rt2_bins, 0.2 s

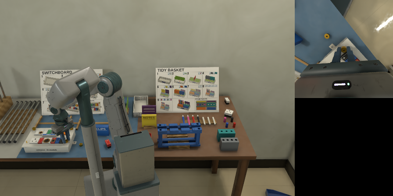R 348 277 72, 0 0 -100, -56 83 0, 18. Base. Camera -884 161 1064, 81 -24 -54, -30 -95 -2

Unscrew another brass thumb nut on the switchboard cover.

0 128 128 128 129 129 106 255 128 128 128
